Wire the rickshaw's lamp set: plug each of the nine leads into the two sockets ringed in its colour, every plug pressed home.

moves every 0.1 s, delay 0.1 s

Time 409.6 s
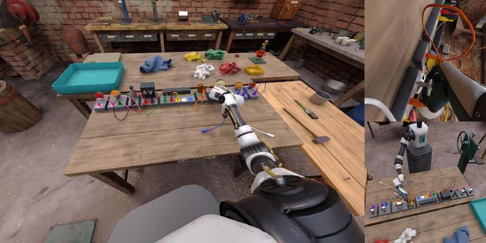C551 R561634424524546586404496528002t517535606i523557609m507545563r490543555l478542551e574609297

Ri498486491
Ri503487492
hold
hold
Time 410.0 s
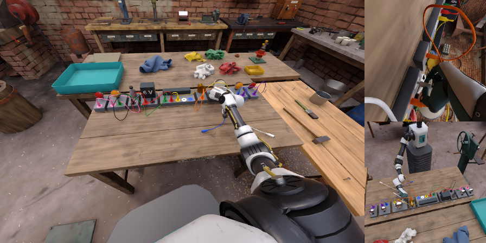C551 R561634423524546585404496528001t516535605i518557608m507545563r490543555l478542551e574609297

hold
hold
R500501498t504516492i504483489
R500504498t504517491i504482488
R501506499
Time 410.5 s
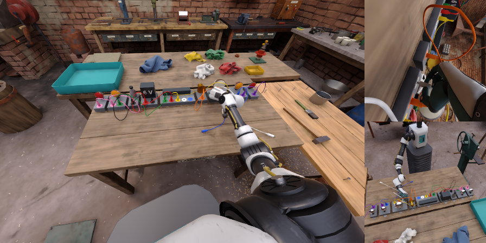C551 R561634423524546586404496528001t516535605i518557608m507545563r490543555l478542551e574609297

R501507499t505517491
R501508498
R501509497
R501509497
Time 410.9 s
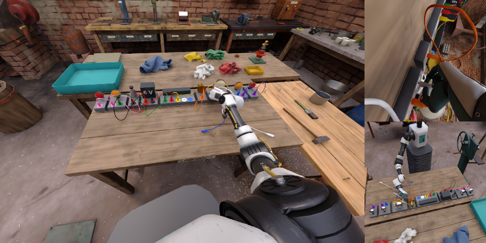C551 R561635424524545586404496528001t515535605i518557608m507545563r490543555l478542551e574609297

hold
hold
hold
R500504499t503509497i502490495
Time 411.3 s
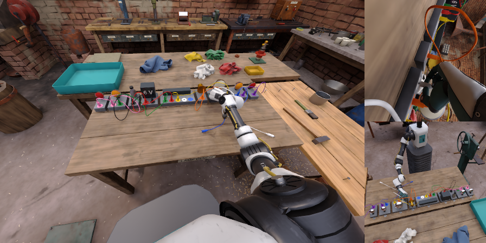C551 R561635424524545586404496528001t515535605i518557608m507545563r490543555l478542551e574609297

R499500500t501500500i500499500
R499499500t500498500i500502500
R499497499t500496500i500503499
R499493498501500503500t500493502i499506499m500499503r500499502l500499501
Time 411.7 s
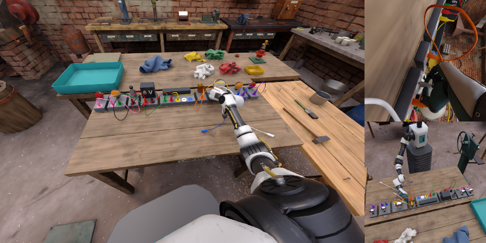C551 R561635423524547585404497528004t515533605i518560608m507545563r490543555l478542551e574609297

R499487498503500507500t501493502i499506499m500499507r500498506l501498505
R500484498504500510500t502498501i499504500m500498507r500499504l500499504
R500485497503500510500i500501500m500499507r500498504l501498504
R500490498i500499500m500500505r500499505l500499504
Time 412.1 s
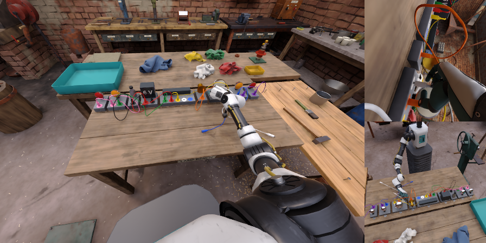C551 R561631423519546587405486528012t516528607i517565608m507543569r490541560l478540555e577608296

R499494498501500502500l501499504
hold
Rm500500501r500500503
Rl500500501
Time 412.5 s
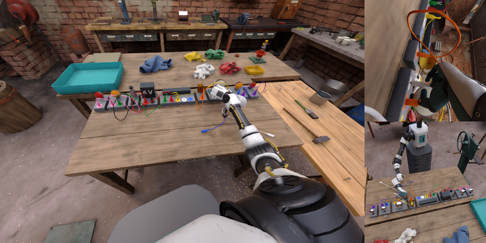C551 R561630423517546587406482528010t517529607i518565608m507543574r490540566l479539559e579608295

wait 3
Rr500501501
hold
Rr500501500
hold
R499497498t501505500i501495500r500500499
hold
R500497498i500495500
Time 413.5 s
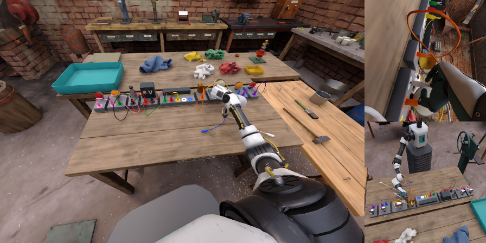C551 R561630423517546587406482528007t517531607i518562608m507543574r490541566l479539559e579608295

R500497498t500502500i500495500
hold
Rt500498500i500499500
Rt500501498i500497498r500500499l500500499
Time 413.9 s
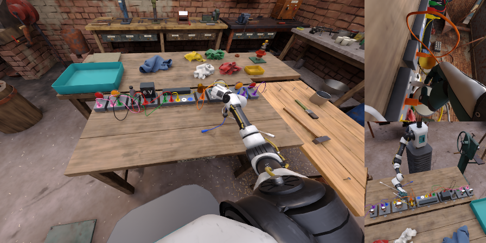C551 R561629423517545587406482528001t518534607i518557608m507543574r490540566l479539559e579608295

Rt500506496i501493496m500500497r500500497l500500498
Rt501511495i502490495l501500497
Ri502491496m500500497r500500497l501501497
R499499498t501510496m500500497r500500497
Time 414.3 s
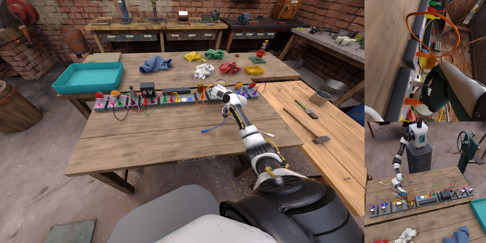C551 R561629423517545587406482528000t518536605i520554607m507543571r490540563l479539557e579608295

R499501499i501491495m500500497r500500497l501501498
R499504499t501510495i500490495m500500497r500500497l500500498
R500506498i500491495m500500497r500500497l500500498
R499508498t503508496i502492495m500500497l500500498
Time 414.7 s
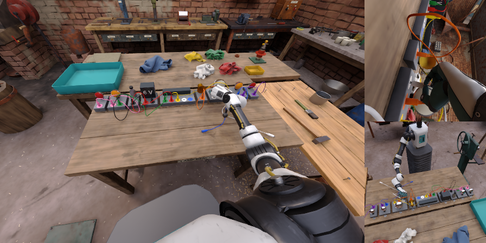C551 R561630423517545588406482528000t516537605i519554608m507543568r490540560l479540554e579608295

R499511498t502504498i501494496m500500497r500501498l500501498
R499513497t501500501i501496498m500500497r500501498l500501498
R501515496t501499502i500497499m500501498
R501516496t500498502m500501500r499502499l500501500
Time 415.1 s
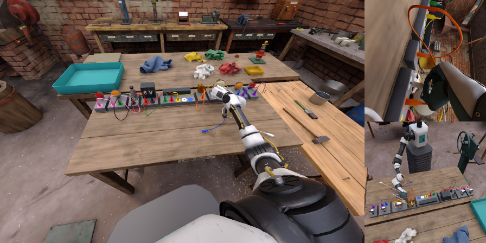C551 R561630424517544588406482528000t517541603i519553607m507543564r491541557l479541552e579608296

R502516498i500498500m500501502r499501501l500500501
Rt500497502m500500503r500500503l500499502
R501516499m500500504r500499503l501499503
Rt500497502m500499504r500499503l501499503
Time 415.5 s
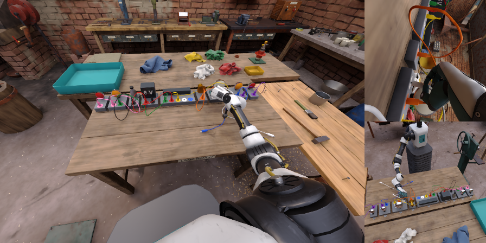C551 R562630424517544588406481528000t518540604i519555607m507544566r490542559l478540553e579608297

Rt500498502r500500502
hold
R500512499i500497500r500500501l500500501
R498505500t500494502i500502500m499500502r500500502l500500502
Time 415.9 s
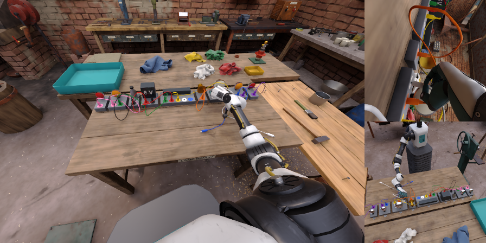C551 R562630424517544588406481528000t518540604i519555608m507543569r490541561l479540556e579608297

R498501500t500490504i499508500m499501503r500499503
R498498500t500489503i499510500m499501504r500499503l500500502
R499495500t501489504m500500502r500499503l500500502
R499496500t501491502m500500502
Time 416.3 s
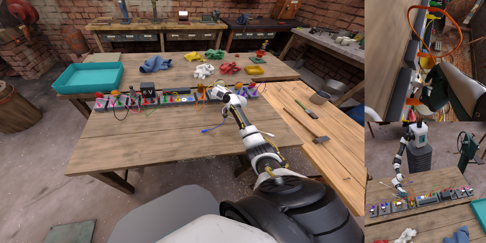C551 R561630423517546587406482528006t517532606i518563608m506544572r490540565l478540558e579608295

R499495500t500498500
R499496500t500501499
Rm500500501l501499501
R499498499
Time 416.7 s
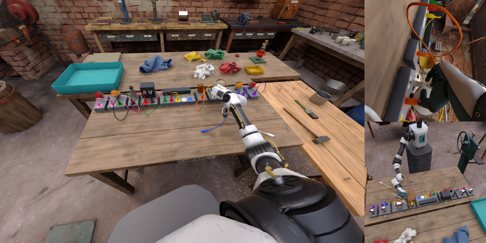C551 R561629424517546587406482528011t518529606i518565608m506544574r490540566l478540559e578607296

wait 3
Rt500504500i500495500
R500498499
Rt500504500i500495500
Ri501495500
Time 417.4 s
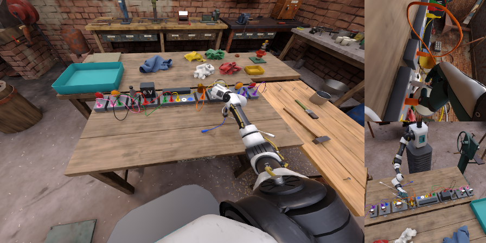C551 R561630424517545587406482528006t518532606i518562608m506544574r490540566l479539560e578607296

Rt500502500i501495500
Rt500498500i500499500
Rt500502499i500497498m500500499r500500499l500500499
R499498498t501506497i501494496m500500497r500500497l500500498
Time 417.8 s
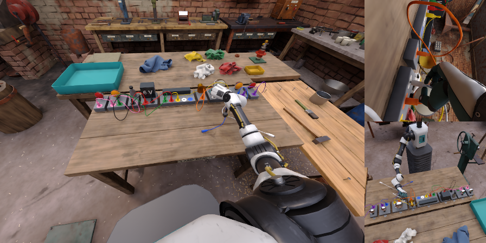C551 R561630424517545587406482528002t518534606i519557608m506544574r490540566l479539560e578607296

Rt501511495i502490494l500500497
Rt500501501i500502501m500500501r500500501l500500501
R498499498t500502499i500499500m500500502r500501501l500500501
R498501498t501506497i501495498m500500499r500501499l500501499
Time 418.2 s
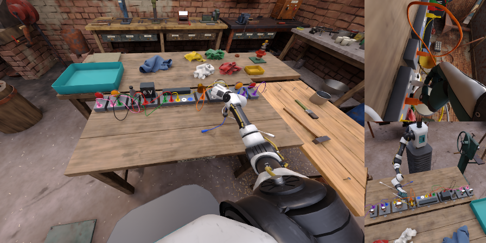C551 R561630424517545587406482528000t517536605i519555606m506543573r490540565l479539558e578607296

R498504498t502509495i502490495m500500497r500500497l501500497
R499506498t502508496i502492496m500500497r500500497l501501497
R499509498t502509496i501491496m500500497r500500497l501501498
R500512498m500500497r500500497l500500498
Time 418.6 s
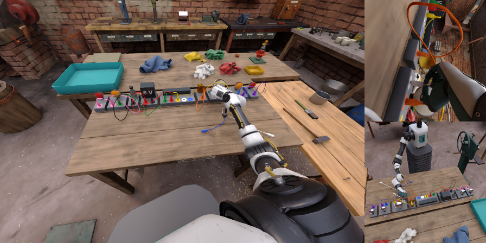C551 R561630424517545588406482528000t517537605i521554606m506543570r490540562l479539556e578608296

R500514496m500500497r500500497l500500498
R501515495m500500497r500500497l500500498
R501515496
R502515498m500500497r499501498l500501498
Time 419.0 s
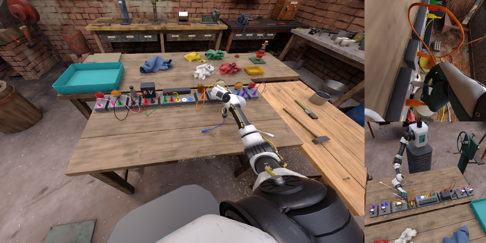C551 R561630425517544588406481528000t516538605i520555606m506544567r491540559l479540554e578608297

hold
Rt503507497i501492497m500501498
Rr500501499l500501499
Rm500501499
R501511498
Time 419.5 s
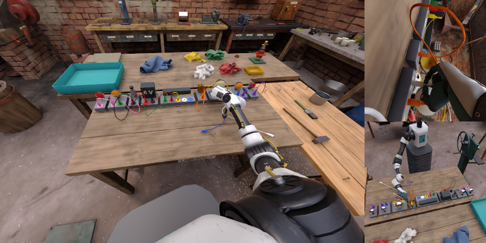C551 R561631425517544588406481528000t517538605i521555607m506545563r490542557l478542551e578608297

R500505499t501501500i499498498m500500502r500500501l500499501
R499499499t499490502i498510501m500499507r500499504l501498503
R498497498t499482502i497520501m500500508r500499509l501498506
R497495495t500480501i497522501m500500506l500499504
R496491489t499487500i497513500m500500505
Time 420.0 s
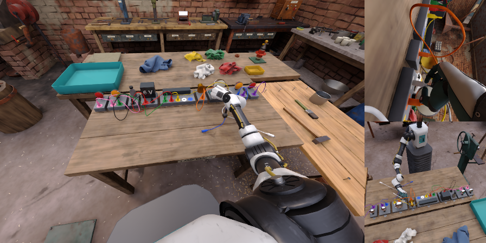C551 R561631423517546587406482528015t516526607i518568608m506544570r490540563l479539556e578608295

R494489483t500495499r500500502l500500502
R493488477
R492489473
R491488471l500500502
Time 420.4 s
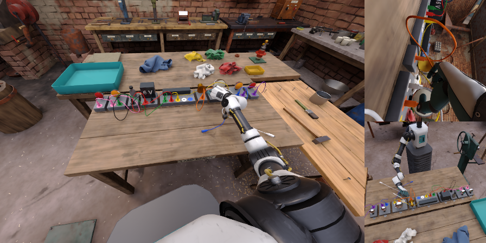C551 R559628416517546587406482528028t516517606i516577607m506544574r490540566l478539558e584610288

R491488473
R494491482
Rl501500500
R499498499
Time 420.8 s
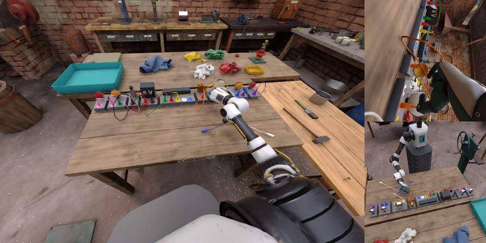C551 R556624408517546587406482528028t516517606i516577607m506544574r490540566l478539560e589610282

hold
hold
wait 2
R500499499
hold
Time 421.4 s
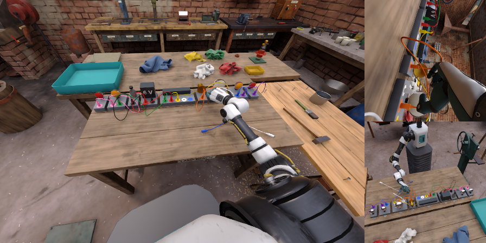C551 R556624408517546587406482528028t516517606i516577607m506544574r490540566l479539559e588610282

hold
hold
R499493493
R499488487498501501500
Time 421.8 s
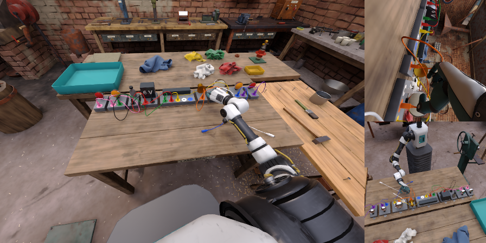C551 R556624407517546587406482528028t516517606i516577607m506544574r490540566l479539559e589609282

R500483485495503504500
R503482488491506508500
R511482496486510513500
R519484502481515517500
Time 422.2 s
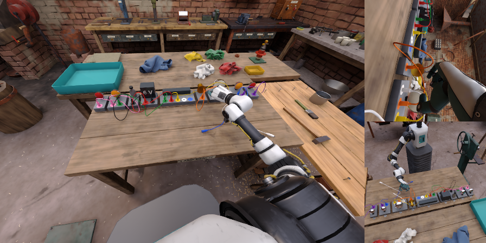C551 R557619403518555582409478535028t516517606i516577607m506544574r490540566l479539559e594606281

R523485506479518519500
R524485505479519520500
R524486503481520520500
R524487501482522520500
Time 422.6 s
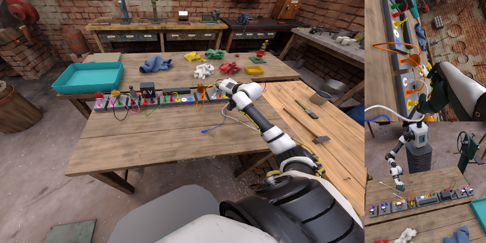C551 R568614404516583554432470567028t516517606i516577607m506544574r490540566l479539559e599595287

R524489499483523520500
R524489498483523520500
R523491497484523520500
R522492497485524519500
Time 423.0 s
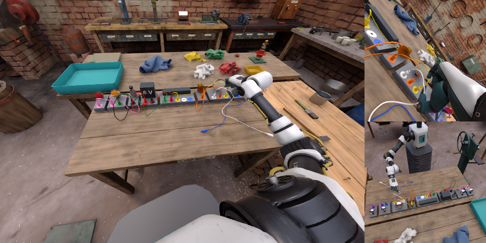C551 R578611403503596528467475591028t516517606i516577607m506544574r490540566l479539559e601589291

R521494496486525518500
R519496495487524518500
R517498495488521516500
R515500495490518513500
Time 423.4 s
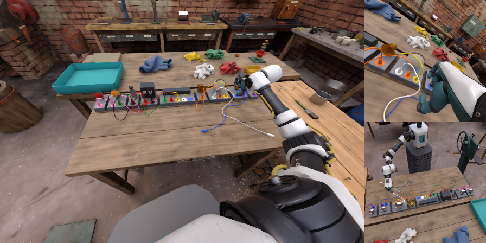C551 R585610401485598510504490599028t516517606i516577607m506544574r490540566l479539559e601585294

R510503496493514510500
R507504496495511507500
R504503497497506504500
R501500498
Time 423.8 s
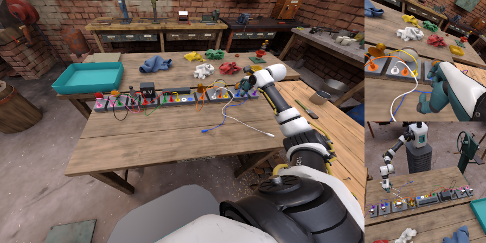C551 R588612400475597506521499598028t516517606i516577607m506544574r490540566l479539559e601584294

hold
hold
hold
hold
B497501495
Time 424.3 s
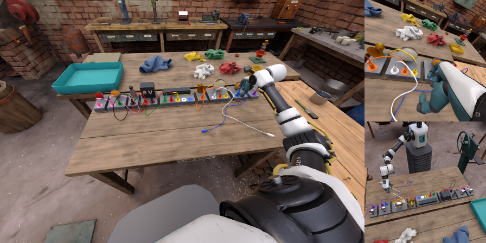C551 R588612400475597505521500598028t516517606i516577607m506544574r490540566l479539559e601584294

B487502482
B473504464
B461506447
B456508439
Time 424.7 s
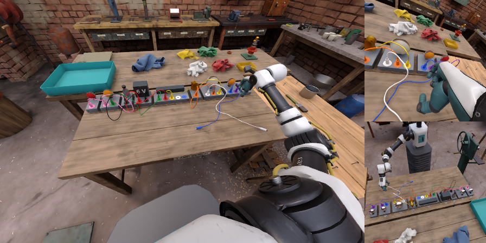C552 R589613399475597505521500598028t516517606i516577607m506544574r490540566l479539559e603583291

B455508438
B460507445
B471505460
B486503479
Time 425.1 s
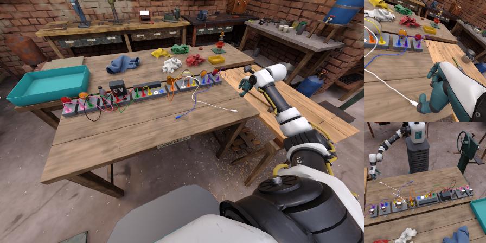C551 R588612401474596506521499598028t516517606i516577607m506544574r490540566l479539559e598584299

hold
hold
hold
hold
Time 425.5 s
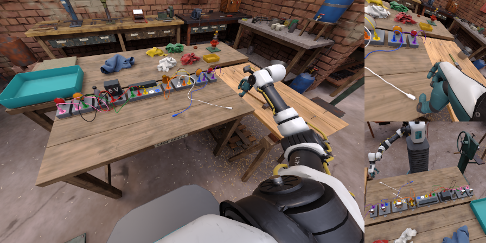C551 R588613400475597505521500598028t516517606i516577607m506544574r490540566l479539559e601585293

hold
hold
hold
hold
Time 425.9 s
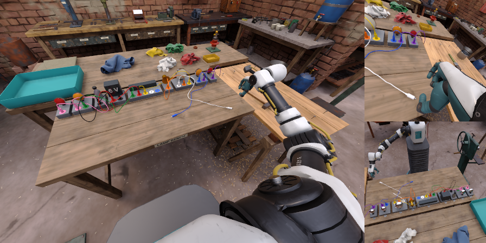C551 R588612400475597506521500598028t516517606i516577607m506544574r490540566l479539559e601584294

hold
hold
R499507498
R499517497500501500500
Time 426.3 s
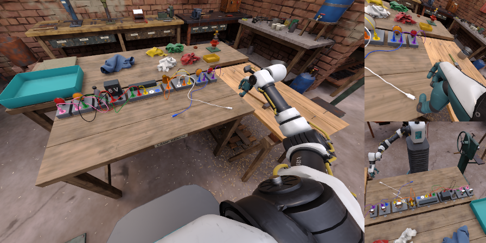C551 R588613400475597506521500598028t516517606i516577607m506544574r490540566l479539559e601585294

R498527497500502500500
R498530497500502500500
R498531497
R498526497500501500500
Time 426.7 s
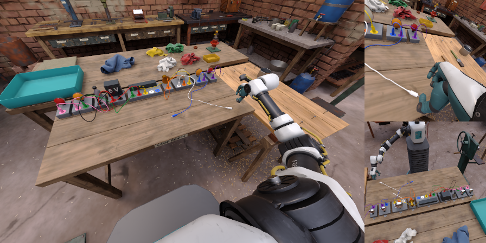C551 R588624400475597506523500597028t516517606i516577607m506544574r490540566l479539559e599589292

R498519498
R499513498
R499506498
hold
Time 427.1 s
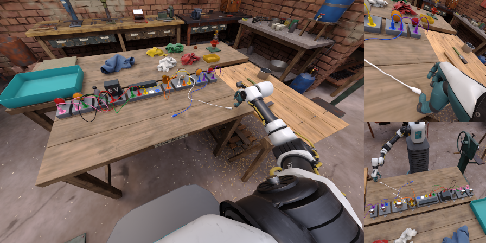C551 R588633399475597506523500597028t516517606i516577607m506544574r490540566l479539559e597594291

hold
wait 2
R496512500t501505500i501494500
R492526501i500498500
R491532501t501508499i501493498m500500498r500500498l500500499
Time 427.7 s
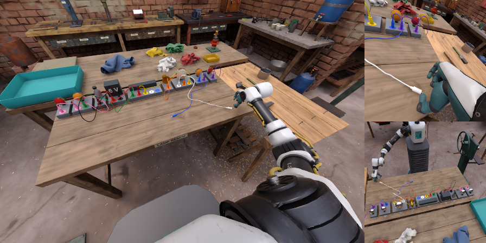C551 R587634400475597506523500597026t516518606i516576607m506544574r490540566l479539559e596595292

R494527501t500502500i500495500m500500501r499500500l500499500
R496520500m500500501r500500501
R497512499t500499500i500497501r500500501l500500501
R498505499t500502500
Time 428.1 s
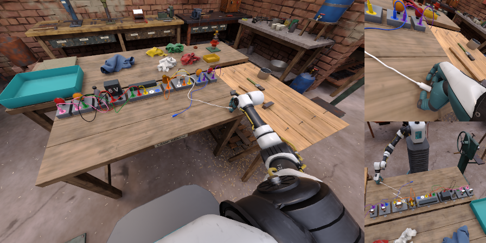C551 R585647400475597506523500597018t517523606i517569607m506544574r490540566l479539559e588603292

Rt501504500
R500499498t500502500i500497500
Rt501509497i502490496m500500498r500500498l500500498
Rt501515495i503484493m500500497r500500497l501500497
